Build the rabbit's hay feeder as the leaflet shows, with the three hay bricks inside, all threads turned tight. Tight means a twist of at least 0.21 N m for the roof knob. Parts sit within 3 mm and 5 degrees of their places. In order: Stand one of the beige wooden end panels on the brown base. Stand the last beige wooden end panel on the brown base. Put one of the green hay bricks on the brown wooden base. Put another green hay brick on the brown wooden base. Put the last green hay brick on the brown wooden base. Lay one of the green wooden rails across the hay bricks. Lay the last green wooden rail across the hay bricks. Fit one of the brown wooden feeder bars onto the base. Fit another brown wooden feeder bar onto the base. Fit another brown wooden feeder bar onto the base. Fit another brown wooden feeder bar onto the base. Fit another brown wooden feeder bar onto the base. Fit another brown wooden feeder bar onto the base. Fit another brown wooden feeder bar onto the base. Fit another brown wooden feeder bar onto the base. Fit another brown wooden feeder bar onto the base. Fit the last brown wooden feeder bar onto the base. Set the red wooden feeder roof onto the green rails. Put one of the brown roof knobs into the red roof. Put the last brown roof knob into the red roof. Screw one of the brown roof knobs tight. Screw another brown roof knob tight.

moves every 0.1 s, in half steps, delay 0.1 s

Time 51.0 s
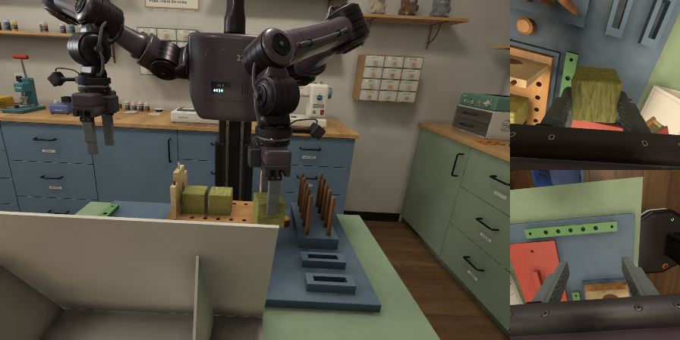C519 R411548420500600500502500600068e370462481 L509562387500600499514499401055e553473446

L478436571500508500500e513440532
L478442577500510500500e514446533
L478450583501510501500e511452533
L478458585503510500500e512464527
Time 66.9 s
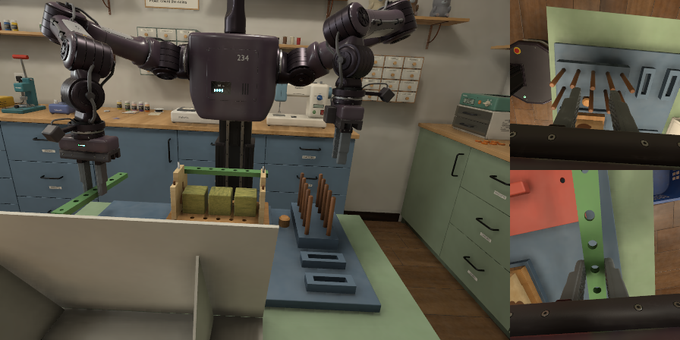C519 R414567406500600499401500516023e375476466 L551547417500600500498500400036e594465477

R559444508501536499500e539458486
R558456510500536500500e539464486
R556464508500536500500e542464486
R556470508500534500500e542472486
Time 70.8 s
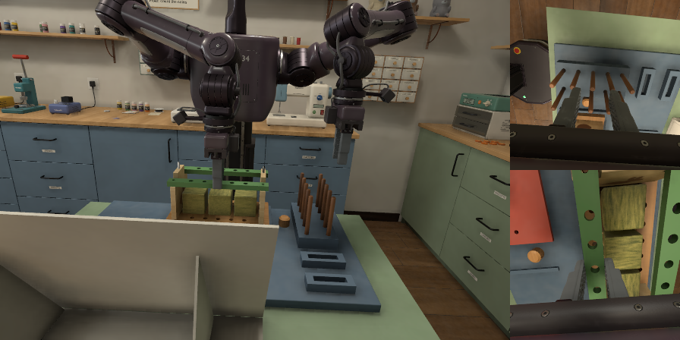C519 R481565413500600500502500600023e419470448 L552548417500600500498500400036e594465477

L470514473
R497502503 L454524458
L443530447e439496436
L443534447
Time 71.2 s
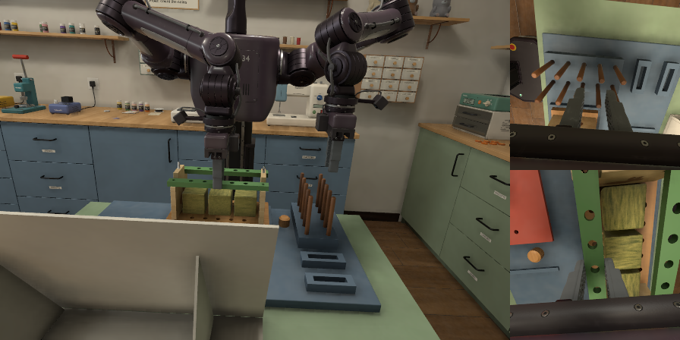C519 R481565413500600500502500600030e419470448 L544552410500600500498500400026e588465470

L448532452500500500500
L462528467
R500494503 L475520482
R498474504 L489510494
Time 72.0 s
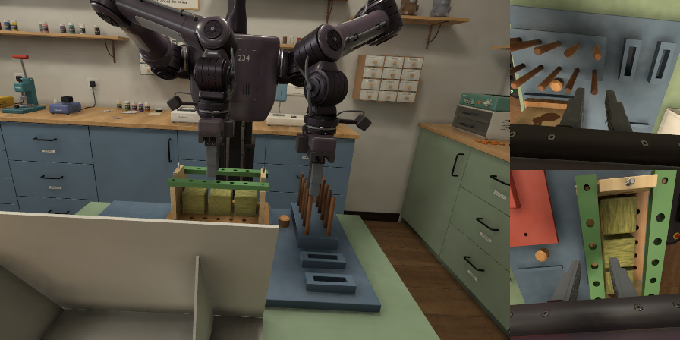C519 R476555414500600500502500600036e416465450 L534560400500600501498501400026e575467458

R398470513e422484533
R396476514
R399480514
R399484514
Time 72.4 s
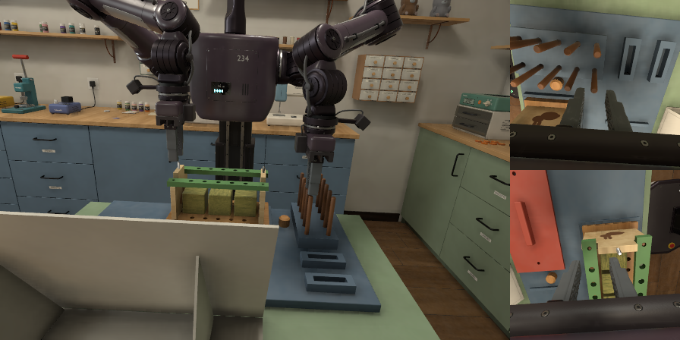C519 R453549416501600500502500600036e397461459 L533560399500600500498500400026e575467458

R396488514
R396490514e438502548
R396494514e444504549
R400496513e450510543
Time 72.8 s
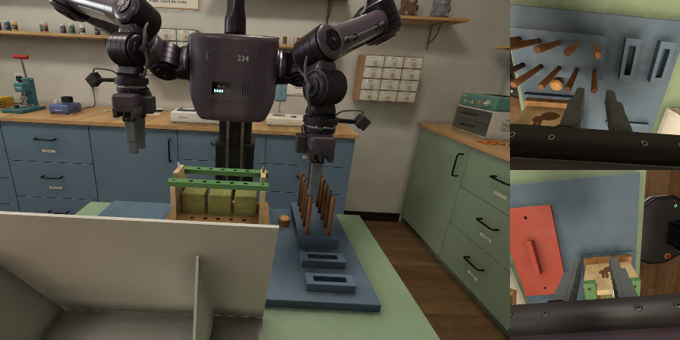C519 R430547419501600500502500600036e381461470 L533560399500600500498500400026e575467458

R407500512e457514539
R432504508
R457506507
R480504505
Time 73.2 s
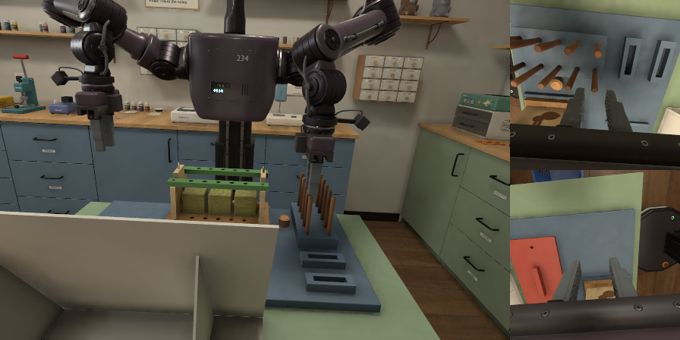C519 R413547420501600500502500600036e370464479 L533560400500600500498500400026e575467458

hold
hold
hold
hold
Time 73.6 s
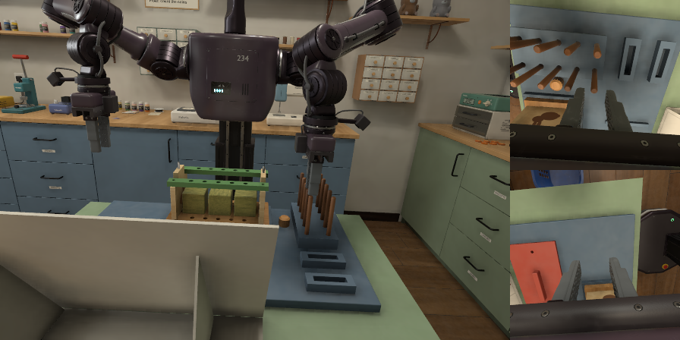C519 R411548421500600500502500600036e369465481 L533560399500600500498500400026e575467458

hold
hold
R503498503
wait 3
L501512504
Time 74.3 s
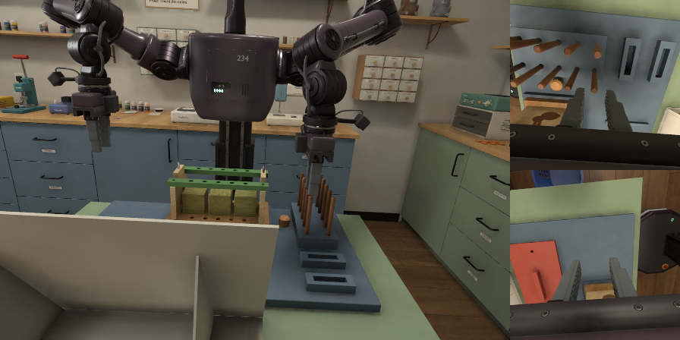C519 R411548421500600500502500600036e369465480 L533560399500600500498500400026e575467458

L501522504
L503524503
L503520503
L501512504
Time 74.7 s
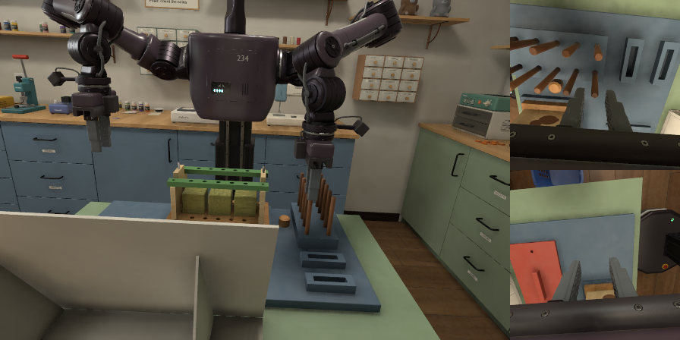C519 R411548421500600500502500600036e369465480 L534564400500600501498500400026e576469457

L500502503
hold
L500498503500500500474
hold
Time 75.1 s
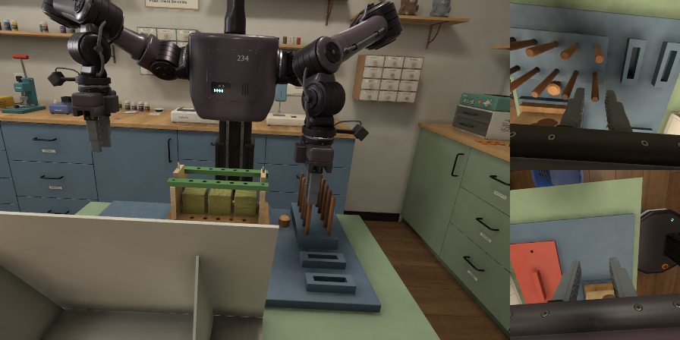C519 R411548421500600500502500600036e369465480 L534565400500600500498500400026e576470457

L501500501
hold
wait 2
L500496503
L500480503
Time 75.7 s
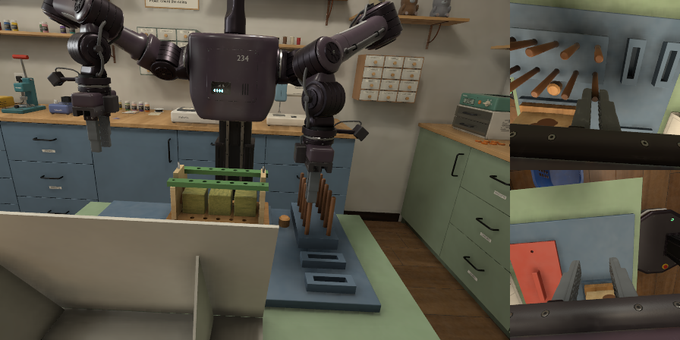C519 R411548421500600500502500600036e369465480 L534565400500600501498501400008e576470456

L501462501
L500450503
L496444504e487472507
L484432506
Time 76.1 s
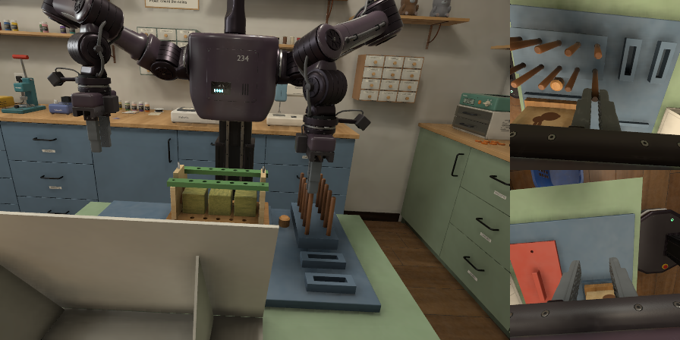C519 R411548421500600500502500600036e369465480 L533559400500600500498500400008e576467458

L468422510
L447424513e456456502
L430432515e442452502
L420442519e436456501
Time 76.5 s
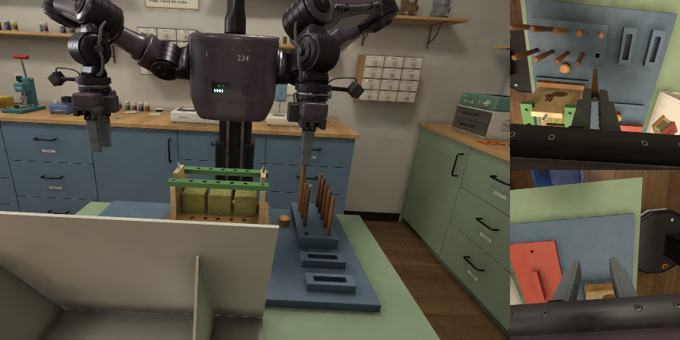C519 R411548421500600500502500600036e369465480 L526543401500600500498500400008e571458460

L414450519e435462500
L411458519e434472496
L410466520e432476497
L408470521e426478500
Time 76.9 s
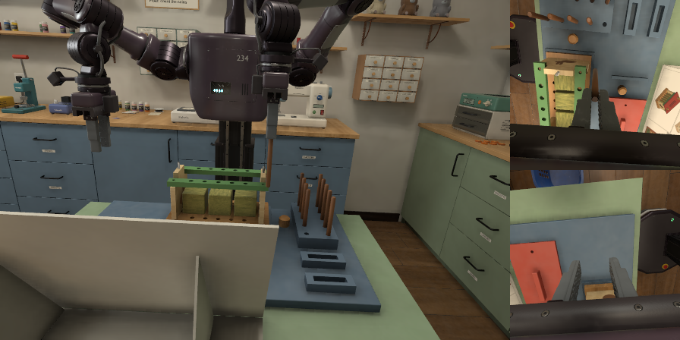C519 R411548421500600500502500600036e369465480 L507531405500600500498500400008e557449461

L407472523e425486498
L406478521
L406482521
L411488522e420494508
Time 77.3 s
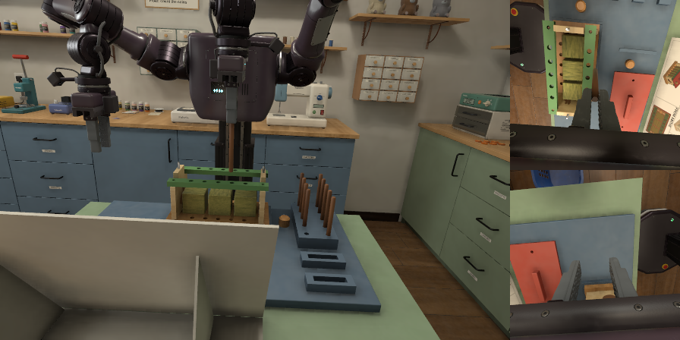C519 R411548421500600500502500600036e369465480 L486525409500600500498500400008e542446461

L420492519e424494512
L438496516
L461502511
L484504506
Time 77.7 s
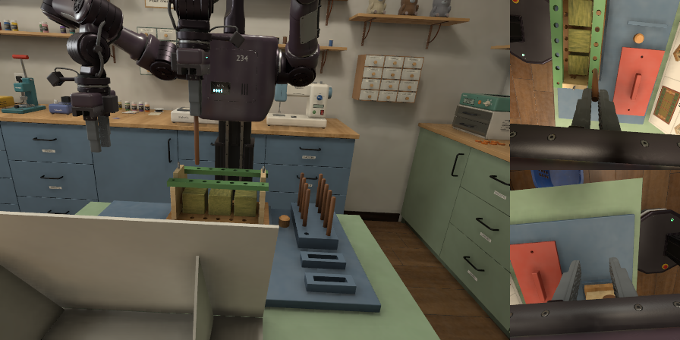C519 R411548421500600500502500600036e369465480 L467524413500600500498500400008e527445463

hold
hold
hold
hold
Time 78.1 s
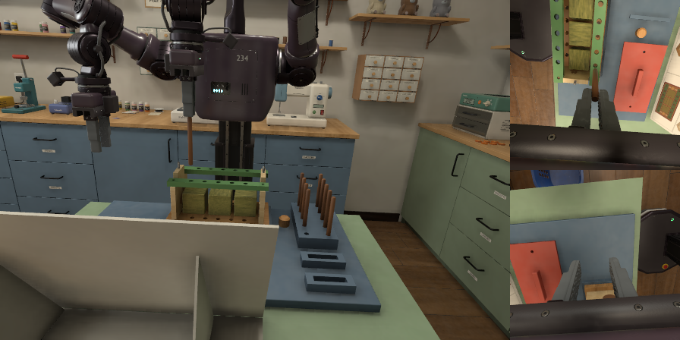C519 R411548421500600500502500600036e369465480 L465524413500600500498500400008e525446462

hold
hold
L506500503
hold
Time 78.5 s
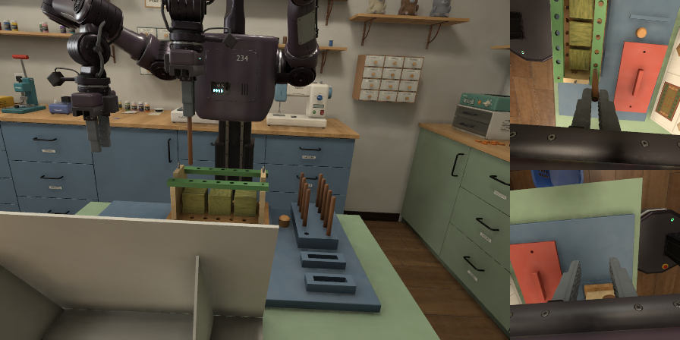C519 R411548421500600500502500600036e369465480 L465524413500600500498500400008e525446462

hold
hold
L501518501
L501538501499500499500
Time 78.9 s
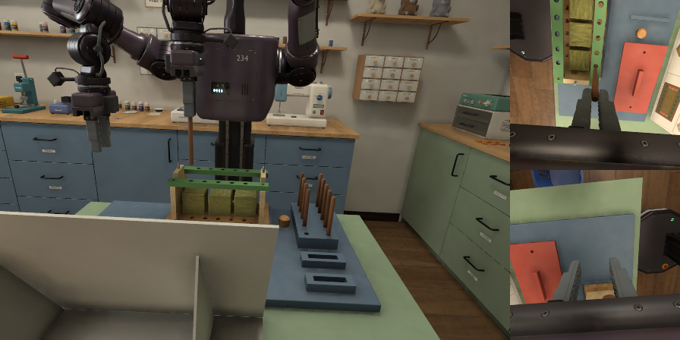C519 R411548421500600500502500600036e369465480 L465524413500600500498500400008e526446462

L501540501
L501530501
L501524504
R503498503 L501522504
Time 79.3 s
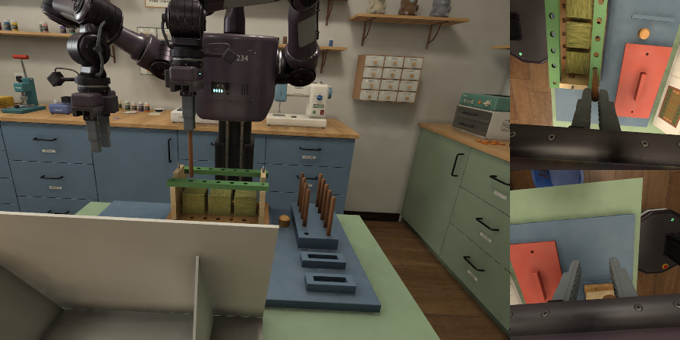C519 R411548421500600500502500600036e369465480 L465533413501600500498500400008e526449459

L503528503
L503536500
L501554501
L503566503
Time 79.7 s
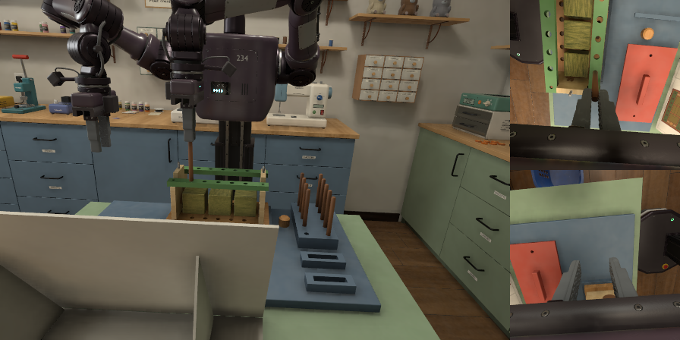C519 R411548421500600500502500600036e369465480 L465539413501600500498500400008e527452456

L503568503e492532480
L504562502
L503550503
L503536503
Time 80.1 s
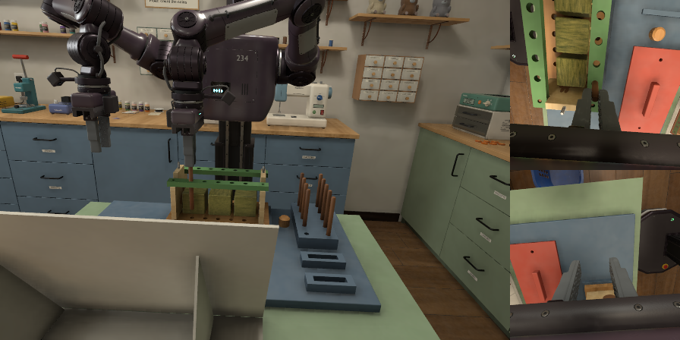C519 R411548421500600500502500600036e369465480 L465554413501600500498500400008e526459452

L503528503
L503524503
L503512503
hold
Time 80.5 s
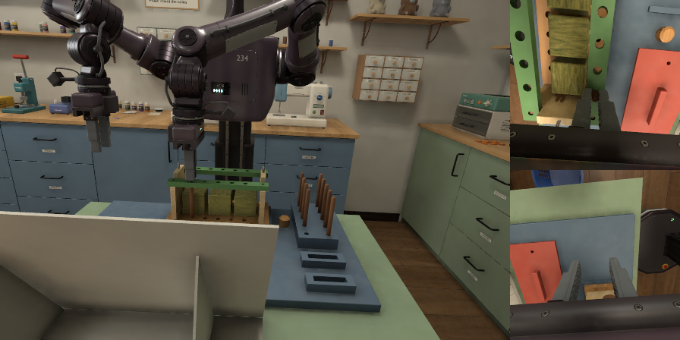C519 R411548421500600500502500600036e369465480 L465562413501600500498500400008e526463450

hold
L503500503500500500513
hold
hold
hold
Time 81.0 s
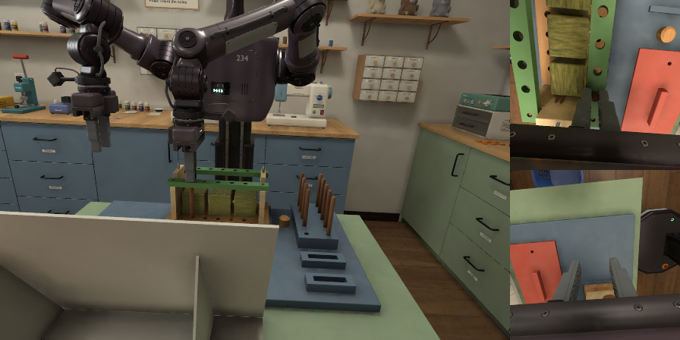C519 R411548421500600500502500600036e369465480 L465562413501600500498500400012e526463450

L501498501
hold
L503486503500500500504
L507466502
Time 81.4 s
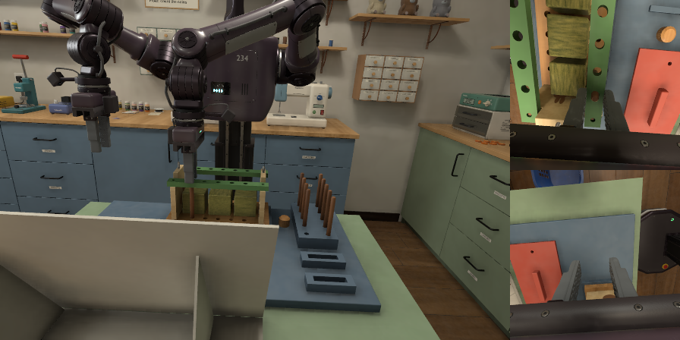C519 R411548421500600500502500600036e369465480 L465562413501600500498500400025e526464450

L530460497
L565468492e546474509
L591482487
L601490486
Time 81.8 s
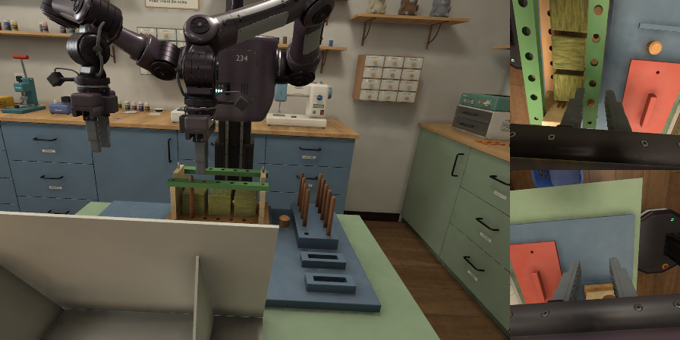C519 R411548421500600500502500600036e369465480 L475555411501600500498500400025e532459452

L604496483
L603500485
L601502486
L600502485e566510510
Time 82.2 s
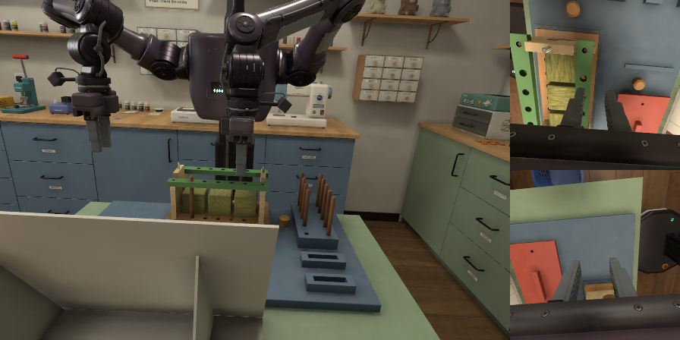C519 R411548421500600500502500600036e369465480 L497554408500600500498500400025e549457454

L601502486e571526506
L604506486500500500500e568526509
L603508485e560524513
L601508486e555526512
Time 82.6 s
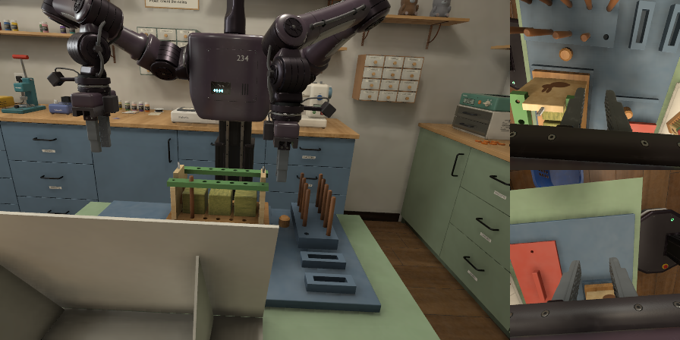C519 R411548421500600500502500600036e369465480 L520555404500600500497500400025e566460457

L597510487e545520513
L593512486e535514514
L576512488e525516510
L553512492e518522502
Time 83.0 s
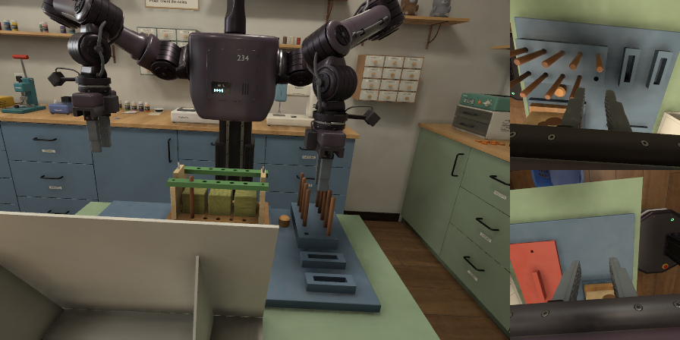C519 R411548421500600500502500600036e369465480 L541558400500600500498500400025e577464461

L530508497e511520498
L513502499
hold
hold
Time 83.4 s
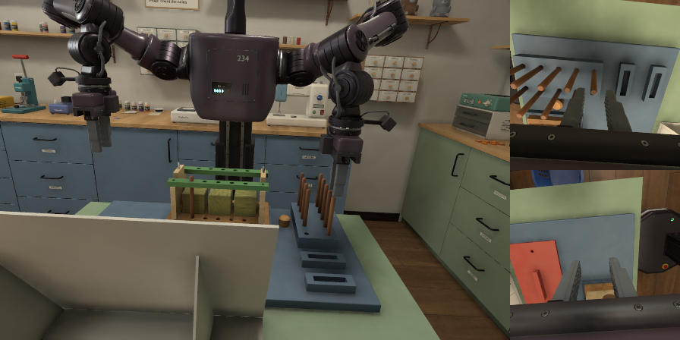C519 R411548421500600500502500600036e369465480 L547560399500600500497500400025e581468462

hold
hold
hold
L497498503
hold
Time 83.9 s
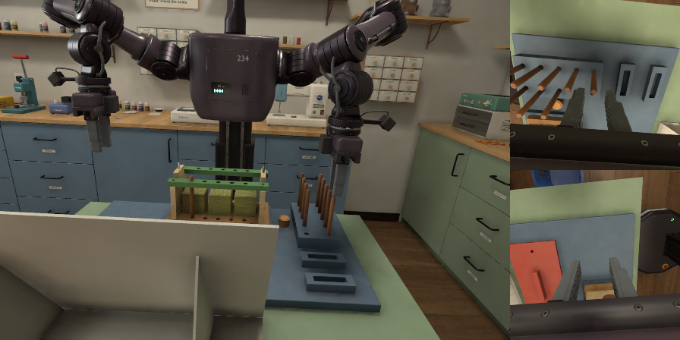C519 R411548421500600500502500600036e369465480 L546560399500600500498500400025e581468462

hold
hold
L501512504
L503524506
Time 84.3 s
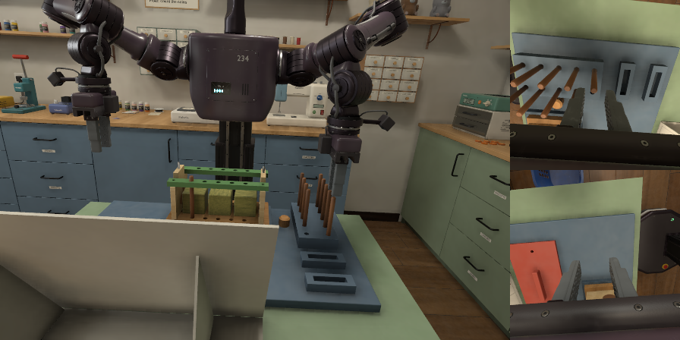C519 R411548421500600500502500600036e369465480 L546560399500600500498500400025e581467462

L501524504
L500520503
L500512503
hold
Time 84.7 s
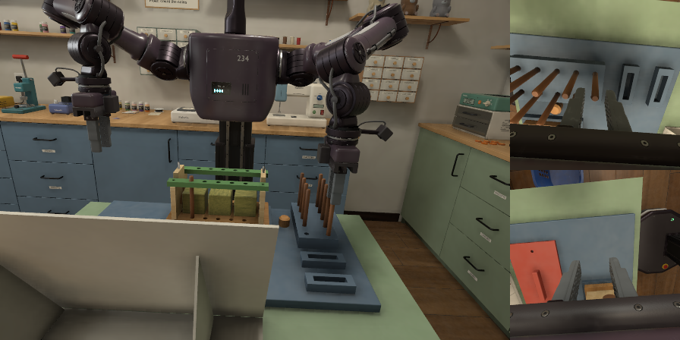C519 R411548421500600500502500600036e369465480 L546565400500600500498500400025e581470461

hold
L501498501500500500474
L501498501
hold
hold
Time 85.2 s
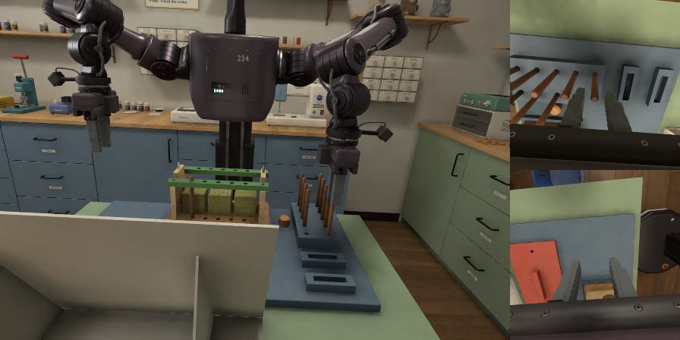C519 R411548421500600500502500600036e369465480 L546565399500600500498500400025e581470461

hold
hold
L500496503
L500478503
L500460503
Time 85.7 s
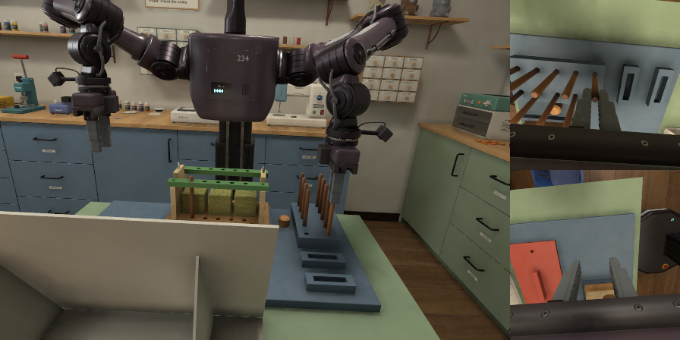C519 R411548421500600500502500600036e369465480 L546565400500600500498500400008e581470461

L500448503
L493442504
L476432506
L456426511e470464500
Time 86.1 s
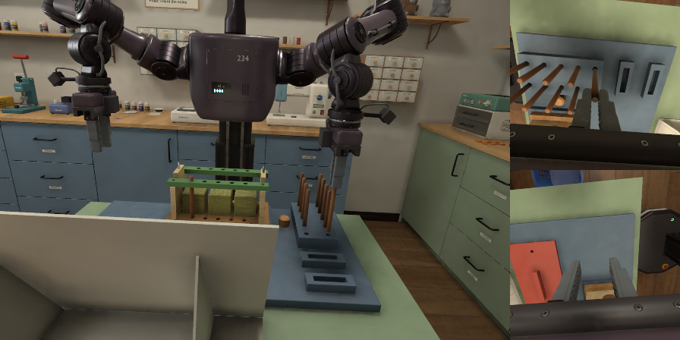C519 R411548421500600500502500600036e369465480 L545555400500600500497500400008e581466463

L434428514e455452498
L420436519e446452495
L413446520e445462493
L410454520e438462494
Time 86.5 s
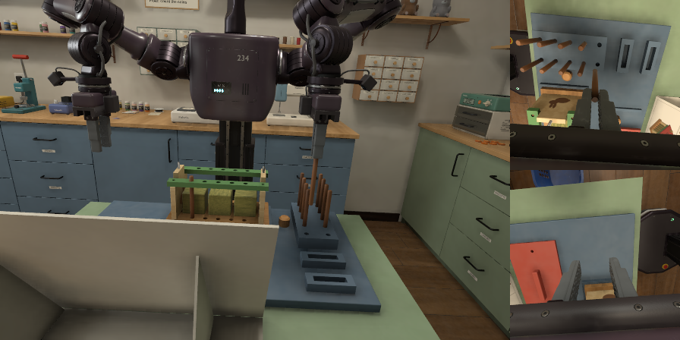C519 R411548421500600500502500600036e369465480 L532539402501600500498500400008e573456463

L409460519e437468493
L406462519e432470494
L406468521e429472497
L404470520e431482496
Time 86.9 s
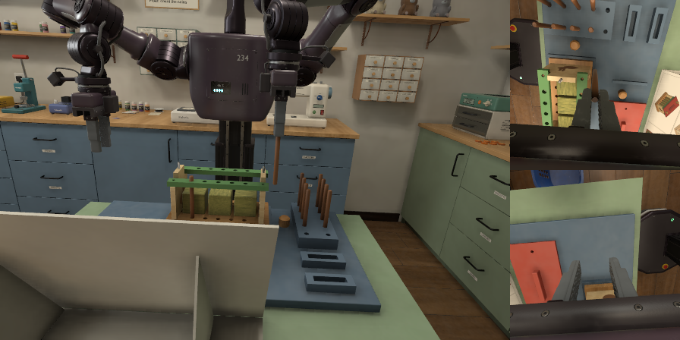C519 R411548421500600500502500600036e369465480 L511530406501600500498500400008e560448463

L404474520e430492491
L403476521e425490498
L407482520e423488505
L414490519e431498501
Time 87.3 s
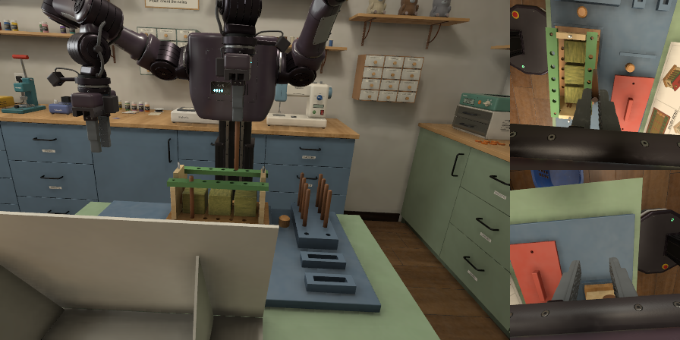C519 R411548421500600500502500600036e369465480 L489524410501600500498500400008e544444463

L436500516e448508493
L461508511e468510492
L484506506
hold
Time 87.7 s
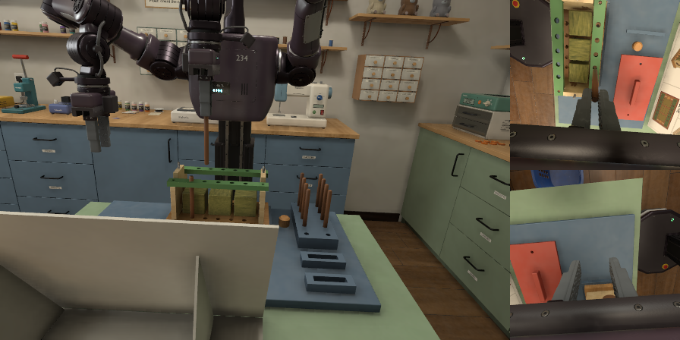C519 R411548421500600500502500600036e369465480 L474524413501600500498500400008e533444463

hold
hold
hold
hold
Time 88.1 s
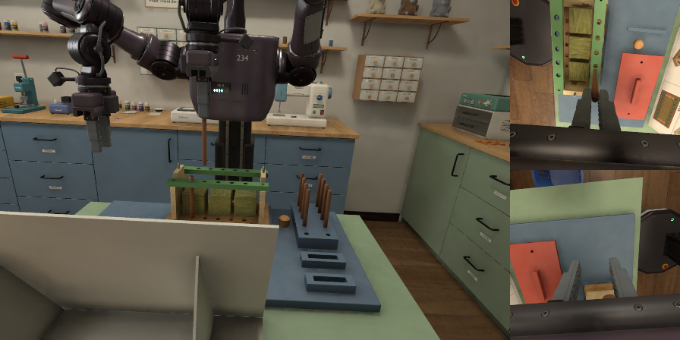C519 R411548421500600500502500600036e369465480 L473524413500600500498500400008e533444462

L504500502
hold
hold
L504498502
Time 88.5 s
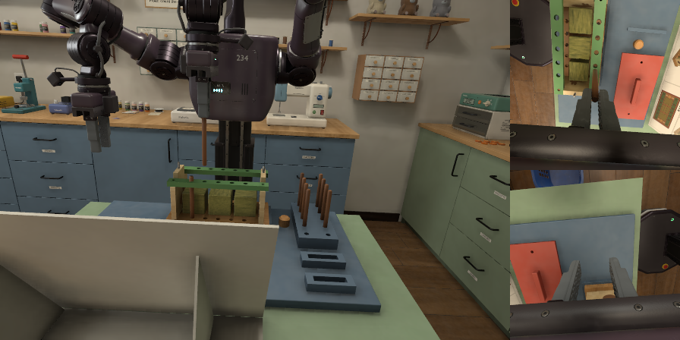C519 R411548421500600500502500600036e369465480 L473524413500600500498500400008e533444462

hold
L503498503
L503510503
L501530504
L501538501
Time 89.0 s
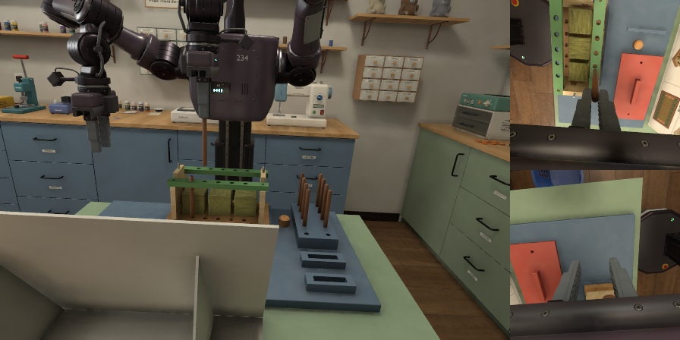C519 R411548421500600500502500600036e369465480 L473525413500600500498500400008e533445462

L501534501
L503528503
L501522504
L503524503
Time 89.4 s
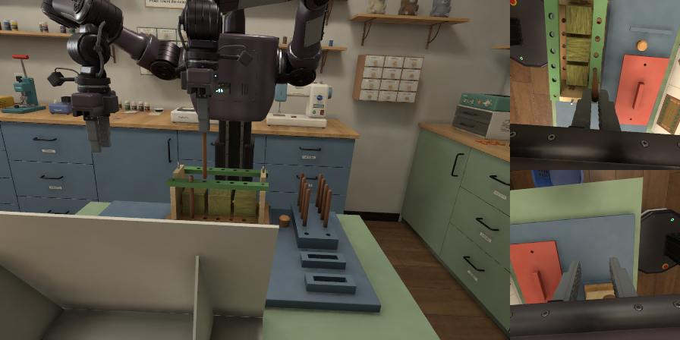C519 R411548420500600500502500600036e369465480 L473533413501600500498500400008e534448459

L503532503
L503546503
L503562503
L504568502e494532478
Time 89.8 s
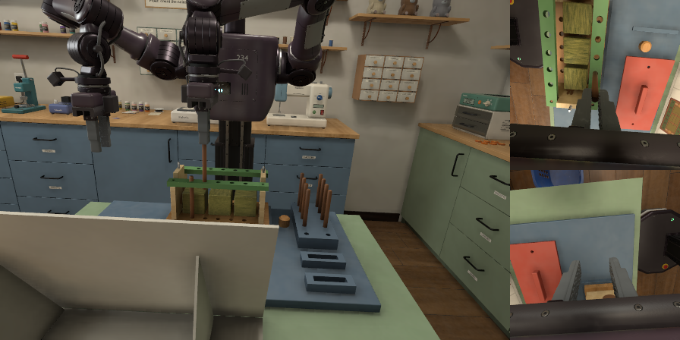C519 R411548421500600500502500600036e369465480 L473541413501600500498500400008e534452456

L503566500e489530483
L501556504
L501542504
L503530503
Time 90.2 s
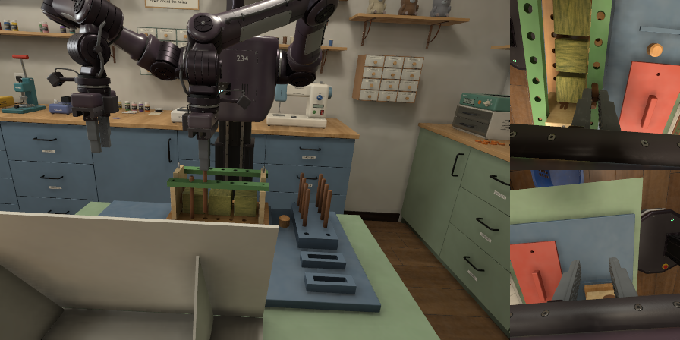C519 R411548421500600500502500600036e369465480 L473556413501600501498501400008e534459452

L503526503
L503518503
L501508501
hold
